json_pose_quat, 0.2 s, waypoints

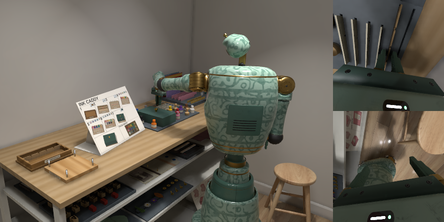R 351 -215 656, 0 0 -100, 0 -100 0, 110. L 581 507 875, 0 0 -100, 58 81 0, 17. Base. Camera -1620 328 1573, 94 5 -32, 6 -100 2
{"right": {"position": [0.351, -0.215, 0.656], "rotation": [0.001, 1.000, 0.000, -0.002], "gripper": 0.110}, "left": {"position": [0.581, 0.507, 0.875], "rotation": [0.001, -0.305, -0.952, 0.000], "gripper": 0.017}, "base": [0.000, 0.000, 0.000]}

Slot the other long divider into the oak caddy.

{"left": {"position": [0.581, 0.507, 0.872], "rotation": [0.001, -0.305, -0.952, -0.001]}}
